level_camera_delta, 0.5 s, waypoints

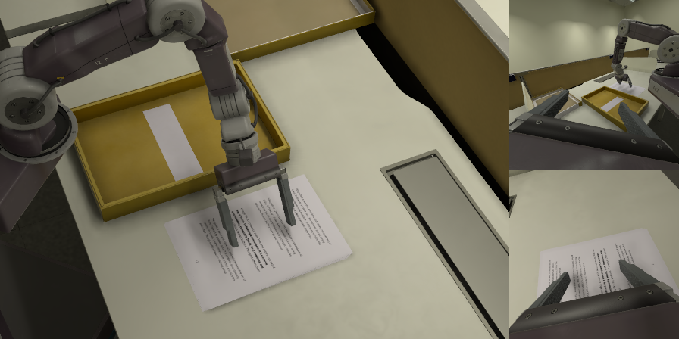R 27 1342 912, 24 82 -52, -91 0 -42, 109. L -498 1083 1376, 94 20 -27, -33 32 -89, 110. Camera 1379, 1 79 62, 100 -1 0

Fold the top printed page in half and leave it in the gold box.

R500516500500500500500 L500500500500500500500
